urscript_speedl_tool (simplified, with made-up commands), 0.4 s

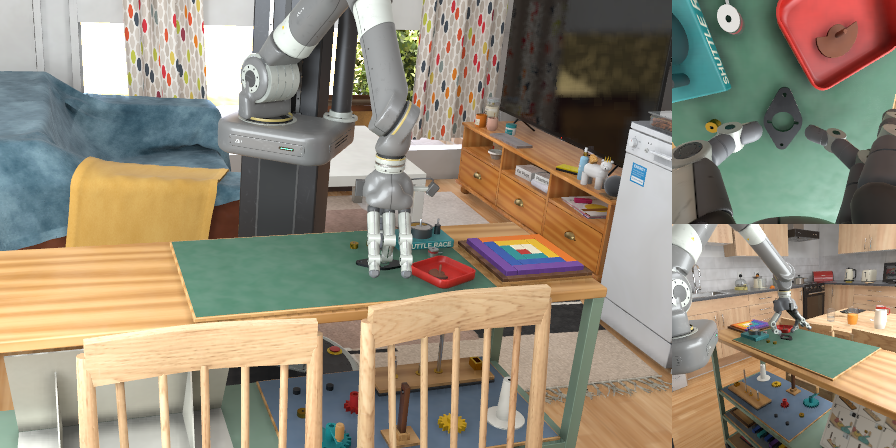R 132 616 1514, 0 100 0, 6 0 -100, 54, tips 0 -40 163, 30 124 157, 0 37 165, -30 122 159. Base. Camera 1494, 2 35 94, 100 -6 0

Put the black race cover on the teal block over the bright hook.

speedl(in_tool([0.000, 0.000, 0.036, 0.00, 0.00, 0.00]), a=5)
rq_move(164)
set_thumb([0.000, 0.000, 0.000])
set_index([0.000, 0.000, 0.000])
set_middle([0.000, 0.000, 0.000])
set_ring([0.000, 0.000, 0.000])
set_base([0.000, 0.000, 0.000])
